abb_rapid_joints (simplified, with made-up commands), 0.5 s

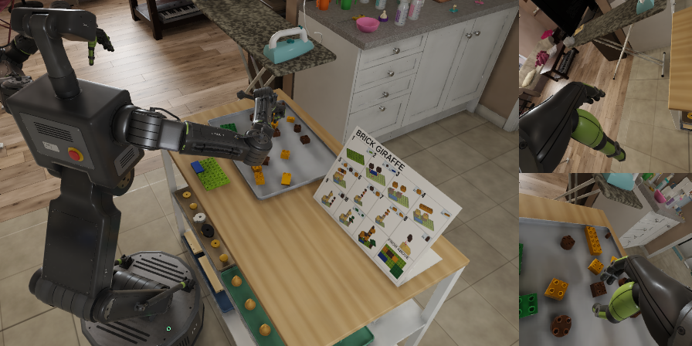R joints 51 51 -52 78 51 -56 25, 602 -370 75, 0 -1 -100, 100 -3 0, 43, tips 15 17 124, 24 75 125, 6 76 125, -10 40 66, -21 39 60. L joints 74 59 -42 122 69 -102 50, 444 259 335, 0 0 -100, -100 0 0, 96, tips 15 12 123, 21 -106 124, 4 -106 125, -13 -107 122, -28 -104 102. Torso joints 442. Base. Camera -666 -820 1070, 68 27 -69, 36 -93 0
T_ROB_R: MoveAbsJ [51.0,51.5,-52.2,78.1,51.2,-55.8,24.8], v10, fine, tool0;
T_ROB_R: g_MoveTo 43.2;
T_ROB_R: Set_thumb [15.0,17.4,124.4];
T_ROB_R: Set_index [23.7,75.3,125.2];
T_ROB_R: Set_middle [6.3,75.8,124.8];
T_ROB_R: Set_ring [-9.8,40.4,66.5];
T_ROB_R: Set_little [-20.7,39.1,59.7];
T_ROB_L: MoveAbsJ [74.2,58.8,-42.0,122.5,68.9,-102.4,50.4], v10, fine, tool0;
T_ROB_L: g_MoveTo 96.0;
T_ROB_L: Set_thumb [15.0,12.0,123.1];
T_ROB_L: Set_index [21.1,-105.6,124.2];
T_ROB_L: Set_middle [4.0,-106.2,125.3];
T_ROB_L: Set_ring [-12.6,-106.9,121.5];
T_ROB_L: Set_little [-28.2,-104.4,102.2];
Set_torso [442.5];
Set_base [0.0,0.0,0.0];

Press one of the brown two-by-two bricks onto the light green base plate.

T_ROB_R: MoveAbsJ [55.4,46.4,-51.5,63.0,33.7,-66.2,54.8], v300, fine, tool0;
T_ROB_R: g_MoveTo 43.1;
T_ROB_R: Set_thumb [15.1,17.7,123.6];
T_ROB_R: Set_index [23.7,75.5,125.2];
T_ROB_R: Set_middle [6.3,75.9,124.8];
T_ROB_R: Set_ring [-9.9,40.5,66.7];
T_ROB_R: Set_little [-20.9,39.1,59.1];
T_ROB_L: MoveAbsJ [74.3,58.8,-41.9,122.4,69.0,-102.5,50.3], v10, fine, tool0;
Set_torso [441.7];
Set_base [0.1,0.0,0.0];
